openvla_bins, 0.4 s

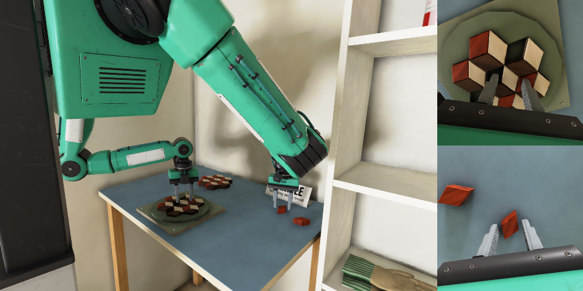R 249 234 933, 0 98 22, -94 -8 33, 42. L -137 210 948, 0 98 22, 96 -6 26, 42. Camera 452, 0 -98 -21

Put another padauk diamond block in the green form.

128 128 128 128 128 128 97 96 102 149 128 128 128 97
